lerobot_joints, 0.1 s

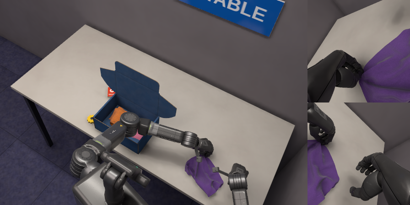R joints 67 49 -66 102 55 -65 33, 547 -203 912, 1 0 -100, 95 31 1, 47, tips 15 16 124, 21 78 126, 4 78 125, -13 78 122, -28 80 109. L joints 71 16 -84 74 47 -52 39, 587 -14 814, 2 -1 -100, -88 47 -2, 0, tips 16 -53 119, 22 -57 125, 3 -55 124, -13 -53 122, -28 -55 109. Torso joints 284. Base. Camera -168 -320 2297, 43 40 -81, 72 -69 4
{"right_j1.pos": 67.5, "right_j2.pos": 49.3, "right_j3.pos": -65.8, "right_j4.pos": 101.8, "right_j5.pos": 54.9, "right_j6.pos": -65.1, "right_j7.pos": 33.2, "right_grip.pos": 49, "right_thumb_x.pos": 14.5, "right_thumb_y.pos": 16.0, "right_thumb_z.pos": 124.3, "right_index_x.pos": 21.3, "right_index_y.pos": 77.6, "right_index_z.pos": 125.7, "right_middle_x.pos": 4.4, "right_middle_y.pos": 77.8, "right_middle_z.pos": 125.1, "right_ring_x.pos": -12.6, "right_ring_y.pos": 77.6, "right_ring_z.pos": 121.8, "right_little_x.pos": -27.8, "right_little_y.pos": 80.0, "right_little_z.pos": 109.5, "left_j1.pos": 70.9, "left_j2.pos": 16.2, "left_j3.pos": -84.0, "left_j4.pos": 74.2, "left_j5.pos": 46.9, "left_j6.pos": -52.0, "left_j7.pos": 39.2, "left_grip.pos": 0, "left_thumb_x.pos": 15.8, "left_thumb_y.pos": -53.2, "left_thumb_z.pos": 118.9, "left_index_x.pos": 21.7, "left_index_y.pos": -57.4, "left_index_z.pos": 124.9, "left_middle_x.pos": 3.3, "left_middle_y.pos": -54.8, "left_middle_z.pos": 124.0, "left_ring_x.pos": -12.6, "left_ring_y.pos": -53.2, "left_ring_z.pos": 122.0, "left_little_x.pos": -28.0, "left_little_y.pos": -55.1, "left_little_z.pos": 109.1, "t1.pos": 283.6, "forward.pos": 0.0, "left.pos": 0.0, "turn_left.pos": 0.0}

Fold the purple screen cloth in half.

{"right_j1.pos": 67.5, "right_j2.pos": 49.2, "right_j3.pos": -65.8, "right_j4.pos": 101.8, "right_j5.pos": 54.9, "right_j6.pos": -65.1, "right_j7.pos": 33.2, "right_grip.pos": 49, "right_thumb_x.pos": 14.4, "right_thumb_y.pos": 15.7, "right_thumb_z.pos": 124.0, "right_index_x.pos": 21.3, "right_index_y.pos": 77.6, "right_index_z.pos": 125.6, "right_middle_x.pos": 4.4, "right_middle_y.pos": 77.8, "right_middle_z.pos": 125.0, "right_ring_x.pos": -12.6, "right_ring_y.pos": 77.8, "right_ring_z.pos": 121.8, "right_little_x.pos": -27.8, "right_little_y.pos": 80.2, "right_little_z.pos": 109.4, "left_j1.pos": 70.8, "left_j2.pos": 16.1, "left_j3.pos": -84.1, "left_j4.pos": 73.9, "left_j5.pos": 46.9, "left_j6.pos": -52.0, "left_j7.pos": 39.1, "left_grip.pos": 0, "left_thumb_x.pos": 18.6, "left_thumb_y.pos": -70.0, "left_thumb_z.pos": 109.7, "left_index_x.pos": 20.0, "left_index_y.pos": -40.9, "left_index_z.pos": 117.9, "left_middle_x.pos": 4.1, "left_middle_y.pos": -48.2, "left_middle_z.pos": 121.0, "left_ring_x.pos": -12.6, "left_ring_y.pos": -53.1, "left_ring_z.pos": 122.0, "left_little_x.pos": -27.0, "left_little_y.pos": -54.1, "left_little_z.pos": 109.1, "t1.pos": 283.5, "forward.pos": 0.1, "left.pos": 0.0, "turn_left.pos": 0.0}
